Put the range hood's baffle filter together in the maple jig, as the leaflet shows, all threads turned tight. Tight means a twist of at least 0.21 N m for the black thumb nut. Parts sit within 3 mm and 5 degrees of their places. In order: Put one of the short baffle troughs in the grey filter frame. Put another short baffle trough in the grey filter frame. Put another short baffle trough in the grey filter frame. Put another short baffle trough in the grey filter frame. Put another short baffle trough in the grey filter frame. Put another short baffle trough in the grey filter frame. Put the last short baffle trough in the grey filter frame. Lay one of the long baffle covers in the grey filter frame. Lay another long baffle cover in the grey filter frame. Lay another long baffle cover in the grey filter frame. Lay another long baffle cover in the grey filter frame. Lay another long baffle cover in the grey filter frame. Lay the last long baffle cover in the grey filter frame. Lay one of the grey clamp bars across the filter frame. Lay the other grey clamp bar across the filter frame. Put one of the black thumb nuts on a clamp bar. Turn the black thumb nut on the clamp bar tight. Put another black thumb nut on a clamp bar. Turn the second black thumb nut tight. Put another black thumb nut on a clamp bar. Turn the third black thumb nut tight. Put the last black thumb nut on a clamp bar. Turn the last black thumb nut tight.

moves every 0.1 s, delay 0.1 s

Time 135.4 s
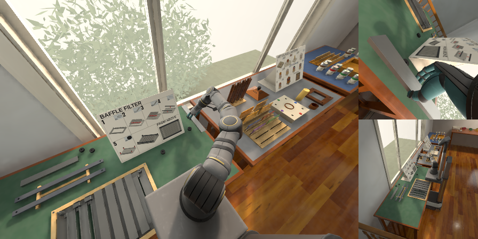C549 R524671403490598518413500451030t513518604i517560605m503561605e555611334

R489431476498522499500
R480443469496532499500
R471459464494541500500
R464477463493546500500
R459489464492549501500
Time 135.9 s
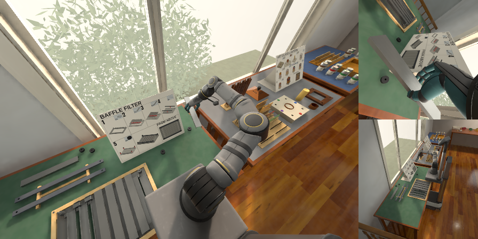C549 R518646393498599517401501486030t513518604i517560605m503561605e567587316

R457497467493550502500
R456500469493550503500
R455501470494550505500
R455502472494550505500
R455502473495550506500
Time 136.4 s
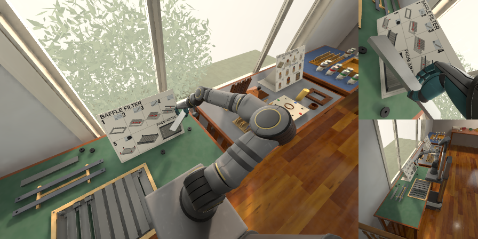C549 R503644381504600507411501545030t513518604i517560605m503561605e560568305

R454502474496547505500
R451500473498534504500
R449499473
R451498475500508502500
R457499478
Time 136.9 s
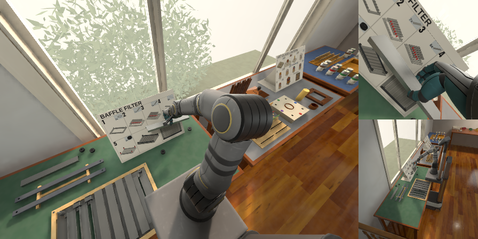C549 R484645370501600500448500585030t513518604i517560605m503561605e528549294

R466499483t499509498
R475499487
R485499493
hold
hold
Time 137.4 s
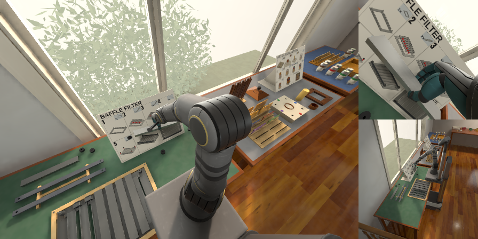C549 R471645363500600500450500586030t512518604i517560605m503561605e518548290

hold
R500500500
hold
hold
B499504500
Rt502510498 B496512500
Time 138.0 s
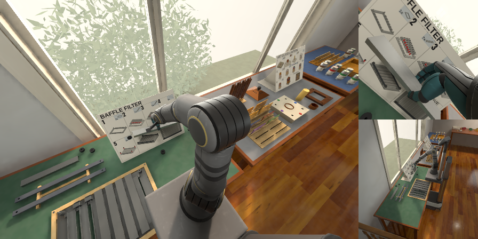C549 R470645363500600500450500586030t511518604i517560605m503561605e518548290

B493520500
B491528500
B488536500
B486543500
B484549500
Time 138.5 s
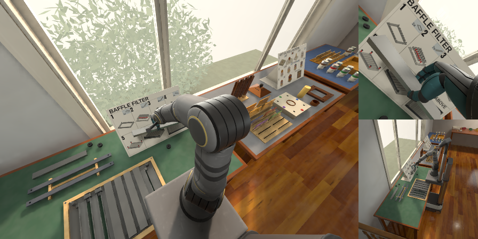C549 R470645362500600500450500586030t512518604i517560605m503561605e519548291

B482554500
B480559500
B479563500
B479565501
B478566501
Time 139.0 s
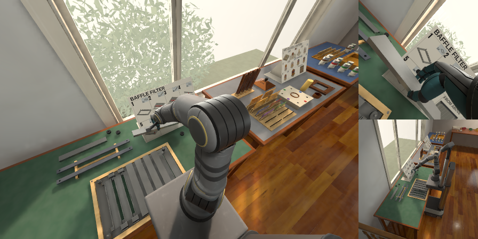C549 R470645363500600500450500586030t512518604i517560605m503561605e520548293

B478567500
B478567500
B479566500
B480563500
B481559500
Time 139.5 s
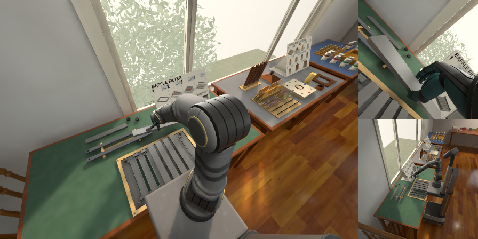C549 R471645363500600500450500586030t512518604i517560605m503561605e518548290

B482554500
B484549500
B486543500
B488536500
B490528500
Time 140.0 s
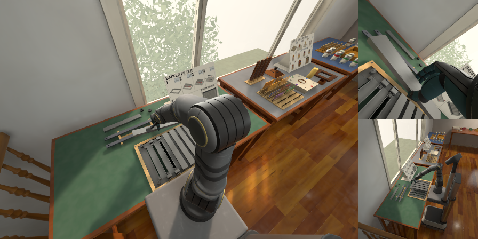C549 R471645363500600501450500586030t512518604i517560605m503561605e520548292

B493520500
B496512500
hold
hold
hold
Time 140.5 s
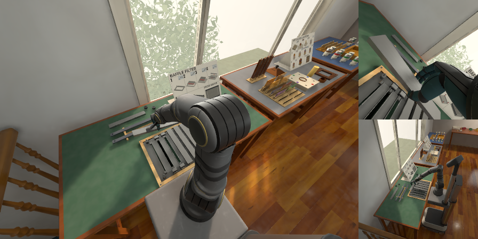C549 R471645363500600500450500586030t512518604i517560605m503561605e518548290

hold
Rt500509498i501493498
R500502501
R500509501e500509500
R500518501e500518500
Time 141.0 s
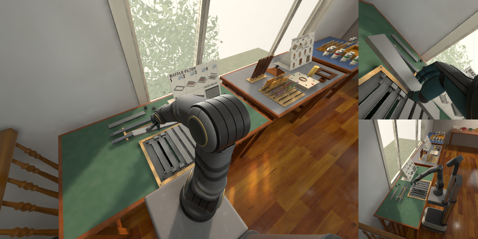C549 R470645363500600500450500586030t512518604i518560605m503561605e518548290

R500528501e500526502
R500533501e500529504
R500533501e500530504
R500531500e500529502
R500529500e500528500
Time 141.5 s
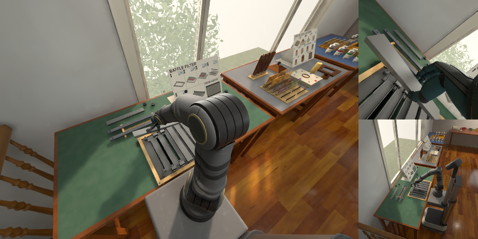C549 R471646363500600500450500586030t512518604i519560605m503561605e518547291

R500527500e500528499
R500526501e500528498
R500521501e500528494
R500514501t502510498i499494499
hold
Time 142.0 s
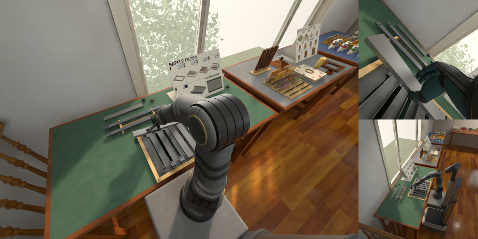C549 R471645363500600500450499586030t512518604i518560605m503561605e518548290

hold
hold
hold
R504500500500495499500
R508500500500488499500
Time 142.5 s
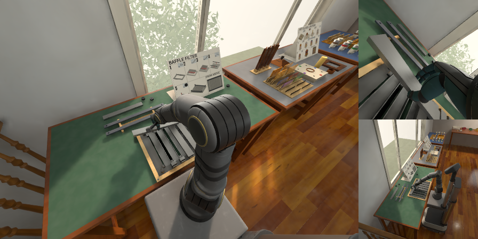C549 R471645363500600500449500586030t513518604i518560605m503561605e518548290

R515500500501479498500
R519499500502471498500
R523497500504463497500
R526496498506456497500
R528496494507452498500
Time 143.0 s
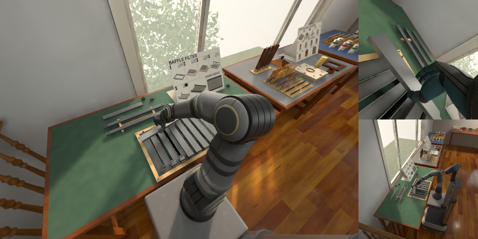C549 R477645362503600503424501564030t513518604i518560605m503561605e532550295

R527498490507449498500
R524499485507448499500
R521502480507447499500
R517504476507449500500
R514506474506452501500
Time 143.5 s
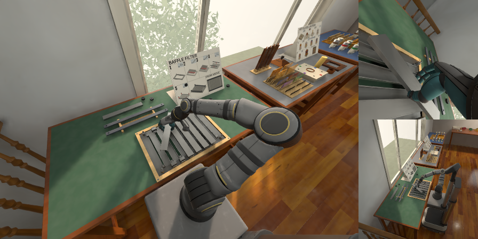C549 R487645356498599515400499493030t513518604i518560605m503561605e564571301

R510510475505457501500
R507514478504464501500
R504517485503476501500
R502518491501486500500
R501513496
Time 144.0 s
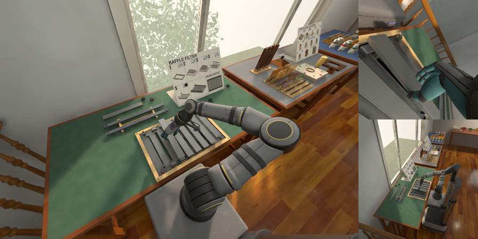C549 R490649348490598518412499452030t513518604i518560605m503561605e571580304

hold
hold
hold
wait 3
R499501500
R499503500500499500500
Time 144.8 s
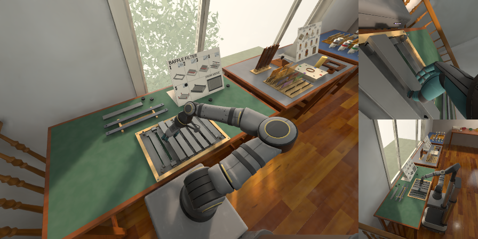C549 R490652348489598517414500449030t513518604i518560605m503561605e571582306

R499506500
R499508500
R499509500
R499508500
R500506500
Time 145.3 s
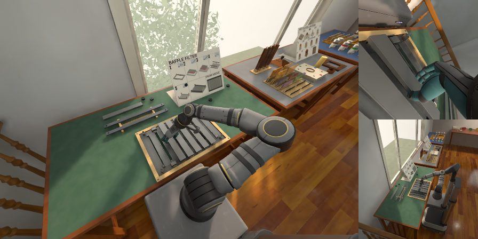C549 R489655348489598517415500448030t513518604i518560605m503561605e571583307

R500505501
R500504501
R499503501t500507499i500495499m500498500
R500502501t500502500i500498500m500499500
R500502500t500499500i500501500m500501500
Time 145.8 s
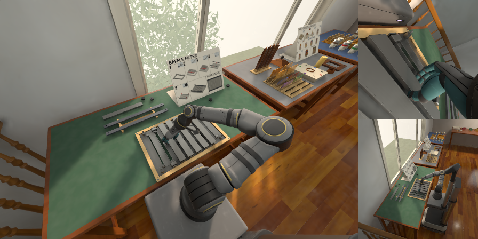C549 R489657348489598517415500448030t513518604i518560605m503561605e571584308

Rt500499500
Rt500499500i500502500m500502500
hold
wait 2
R500492501t501499500
R499482501500501500500t501497500i500502500m500502500
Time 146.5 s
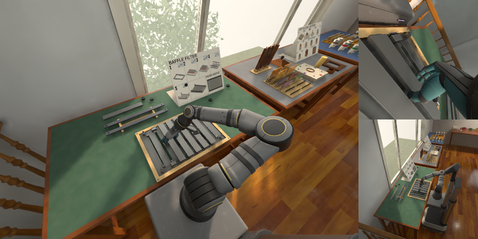C549 R489657348489598517415500448034t512516604i518563605m503563605e571584308

R493472506500504500500t500494500i500504500m500504500
R485467512499509499500t500496500
R470471523498519499500
R456478534497528499500
R445487543496535499500i500501500
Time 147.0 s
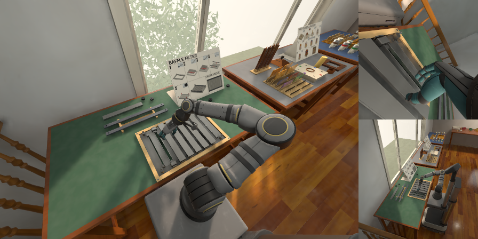C549 R486648351492598517410500456042t513512604i518566605m503567605e568579308

R440494548495539499500
R437497551495541500500
R436499552496542501500
R436499552496542501500
R436498552497542502500
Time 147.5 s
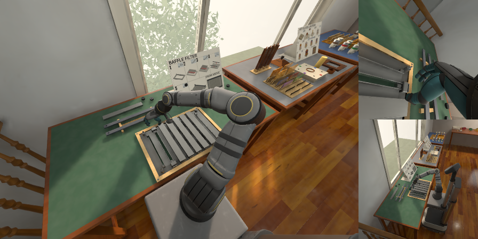C549 R461645370502599510401501511043t513511604i518567605m503567605e538566321

R436497553497542503500
R437496552498542503500
R439496550498540503500
R443497547499538503500
R450498541499533503500
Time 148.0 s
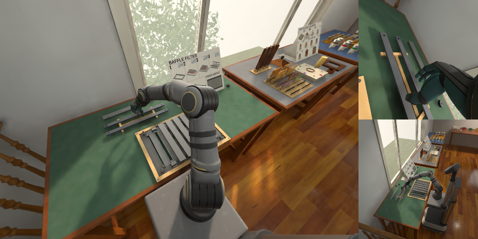C549 R439645388504600503418501558043t513511604i518567605m503567605e512567324

R458498534500528503500
R468499526500521502500
R478500519501516502500
R487501511
hold
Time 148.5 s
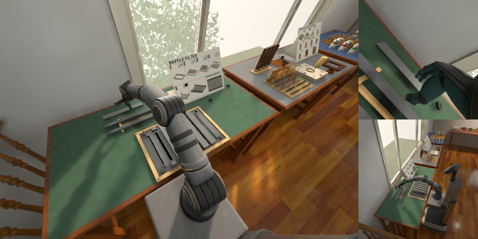C549 R423645402500600500446500584043t513511604i518567605m503567605e491579326

R498500502500502500500
R500500501
hold
hold
R501499500
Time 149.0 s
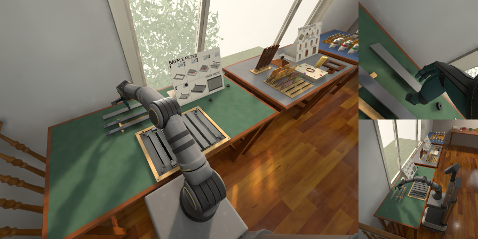C549 R421645402500600500448500586043t513511604i518567605m503567605e490580326

R501495500e502496501
R501487500e502488501
R501478500e502480501
R501470501e501474500
R501466501e501471500
R500467500e500470500
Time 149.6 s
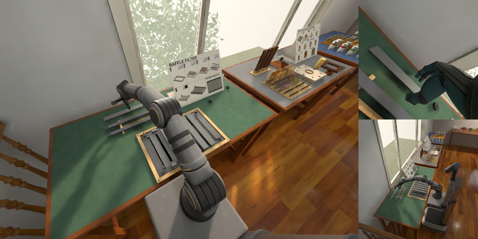C549 R422644402500600500448500585043t513511604i518567605m503567605e490579326

R500468500e500470500
R501470500e500470500
R501471500e500471500
R501475500e500472500
R501482500e499478501
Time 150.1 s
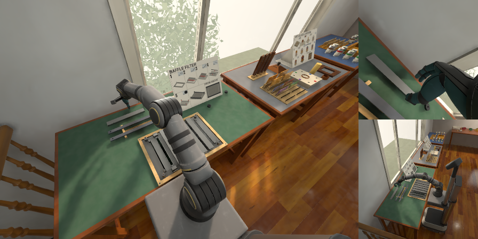C549 R422643402500600500448500585043t513511604i518567605m503567605e490579326

hold
hold
hold
hold
B501501500
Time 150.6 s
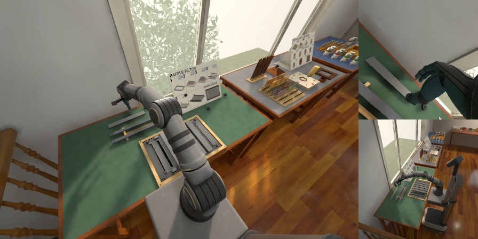C549 R422645402500600500448500585043t513511604i518567605m503567605e490579326

B509506500
B521514500
B529520500
B527519500
B517512500
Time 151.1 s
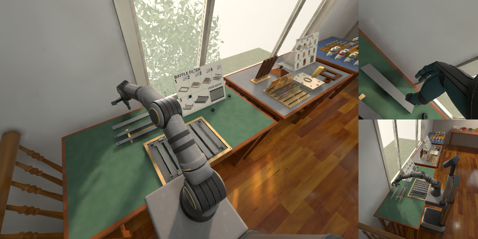C549 R422645402500600500448500585043t513511604i518567605m503567605e491579325

hold
R504497499
hold
hold
hold
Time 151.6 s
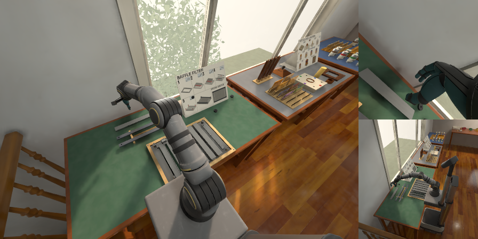C549 R421644402500600500448500585043t513511604i518567605m503567605e490580326

hold
R501501500
R499511499
R498523499
R498537499
R500547499
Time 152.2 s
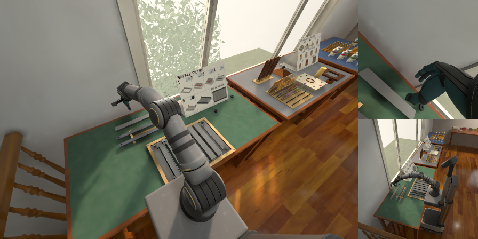C549 R421647402500600500448500585043t513511604i518567605m503567605e489580326

R500552500500499500500
R501552500
R501546500
R501538499
R501527500
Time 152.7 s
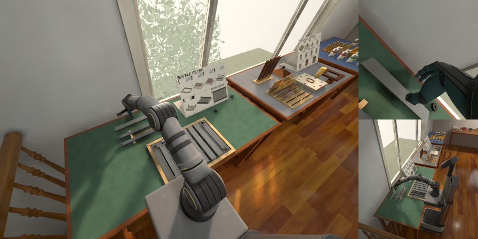C549 R421666402500600500447500585043t513511604i518567605m503567605e486588329

R500519500
hold
hold
hold
R501500500
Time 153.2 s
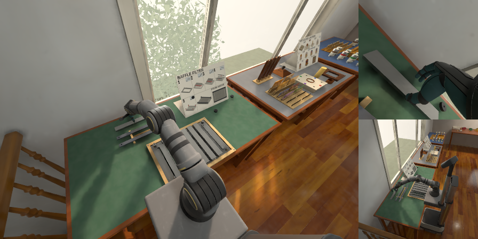C549 R421674402500600500447500585043t513511604i518567605m503567605e485593329

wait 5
R501498500
hold
hold
hold
hold
R501505501
